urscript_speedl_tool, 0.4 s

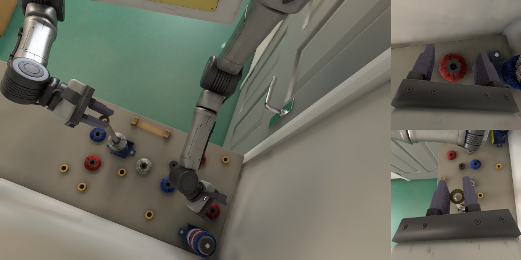R -154 553 227, 81 54 -20, -24 0 -97, 25. L 174 799 15, 66 55 -51, -61 0 -79, 67. Base. Camera 841, 13 93 35, 99 -13 0

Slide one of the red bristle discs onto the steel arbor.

speedl(in_tool([-0.086, 0.000, 0.056, 0.00, 0.00, 0.00]), a=5) # right
rq_move(195) # right
speedl(in_tool([-0.033, 0.000, 0.023, 0.00, 0.00, 0.00]), a=5) # left
rq_move(78) # left
set_base([0.000, 0.000, 0.000])
